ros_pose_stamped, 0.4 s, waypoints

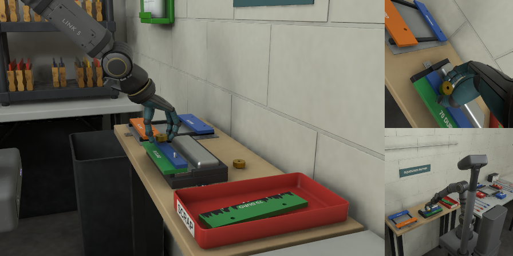R 495 43 61, -1 -1 -100, 97 23 -1, 33, tips 13 16 105, 20 62 105, 5 62 105. Base. Camera 245 -834 342, 34 90 -27, 94 -35 0
pose: {position: {x: 0.4949, y: 0.0435, z: 0.0607}, orientation: {x: 0.619, y: 0.786, z: -0.008, w: 0.001}}
gripper: {position: 0.0334}
thumb: {thumb_x: 0.0130, thumb_y: 0.0163, thumb_z: 0.1046}
index: {index_x: 0.0205, index_y: 0.0622, index_z: 0.1051}
middle: {middle_x: 0.0055, middle_y: 0.0624, middle_z: 0.1052}
base: {forward: 0.0000, left: 0.0000, turn_left: 0.000}

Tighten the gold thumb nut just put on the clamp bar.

pose: {position: {x: 0.4962, y: 0.0447, z: 0.0633}, orientation: {x: 0.268, y: 0.963, z: 0.001, w: 0.001}}
gripper: {position: 0.0335}
thumb: {thumb_x: 0.0131, thumb_y: 0.0164, thumb_z: 0.1046}
index: {index_x: 0.0205, index_y: 0.0629, index_z: 0.1051}
middle: {middle_x: 0.0058, middle_y: 0.0630, middle_z: 0.1054}
base: {forward: -0.0001, left: 0.0001, turn_left: 0.000}
